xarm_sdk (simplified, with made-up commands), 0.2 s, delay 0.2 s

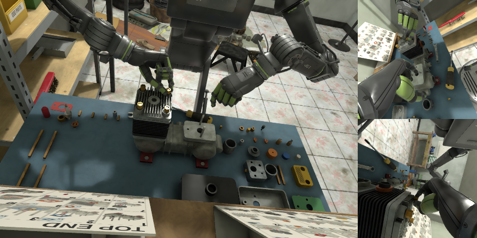R 393 -116 218, 61 57 -54, -66 75 5, 0, tips 13 40 123, 16 61 123, 7 45 62, -10 43 56, -22 42 51. L 371 73 181, -1 0 -100, -31 95 0, 39, tips 15 -10 124, 15 -84 125, 7 -43 74, -10 -40 66, -21 -39 60. Base. Camera 892 -154 662, -66 13 -74, -1 98 18
right.set_servo_cartesian([393.2, -115.9, 217.9, 175.0, 57.0, -142.9])
right.set_gripper_position(0)
right.move_thumb(12.9, 40.0, 122.6)
right.move_index(15.8, 60.9, 123.3)
right.move_middle(6.7, 44.9, 62.2)
right.move_ring(-10.3, 42.6, 56.1)
right.move_little(-21.9, 41.8, 50.5)
left.set_servo_cartesian([371.2, 72.8, 181.5, 179.8, -0.3, -161.8])
left.set_gripper_position(347)
left.move_thumb(14.8, -9.6, 124.1)
left.move_index(15.1, -84.3, 125.2)
left.move_middle(6.6, -43.4, 74.4)
left.move_ring(-9.8, -40.1, 66.1)
left.move_little(-21.2, -39.3, 59.8)
base.move(0.0, 0.0, 0.0)

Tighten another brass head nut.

right.set_servo_cartesian([389.1, -114.5, 219.3, 174.9, 57.0, -143.0])
right.move_thumb(12.8, 38.1, 122.0)
right.move_index(16.0, 62.2, 123.3)
right.move_ring(-10.7, 42.1, 56.0)
right.move_little(-21.2, 41.0, 51.1)
left.set_servo_cartesian([370.0, 72.7, 182.0, 179.9, -0.3, -161.8])
left.move_thumb(14.8, -8.8, 124.8)
left.move_index(15.2, -84.5, 125.2)
left.move_middle(6.6, -43.3, 73.6)
left.move_ring(-9.9, -40.1, 65.2)
left.move_little(-21.1, -39.3, 59.8)
base.move(-0.1, 0.0, 0.0)
